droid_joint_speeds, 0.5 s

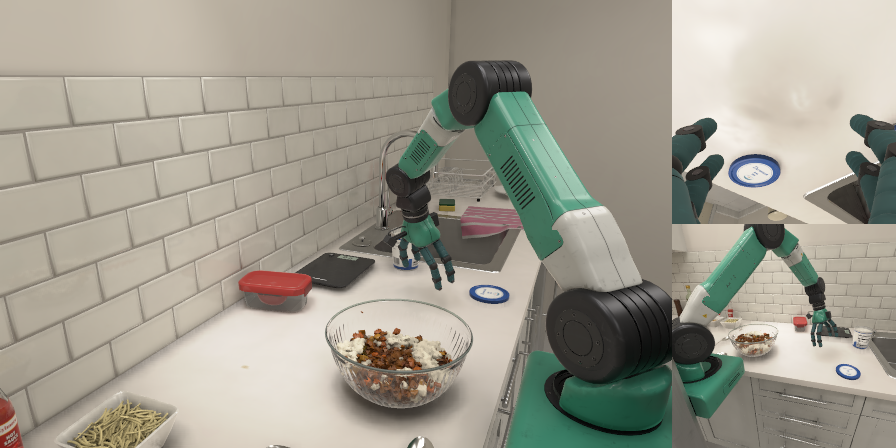R joints 40 37 95 -25 44 14, 423 -405 83, -11 -29 -95, 81 -59 9, 114, tips 19 -65 147, 18 65 147, -18 65 147, -18 -65 147. Torso joints 832. Camera 113 645 518, 45 -85 -28, -89 -46 -2

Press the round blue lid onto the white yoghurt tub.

[0.28, -0.11, 0.42, -0.77, -0.35, 0.02, 0.10, 0.000, 0.000, 0.000, 0.000, 0.000, 0.000, 0.000, 0.000, 0.000, 0.000, 0.000, 0.000, 0.000]
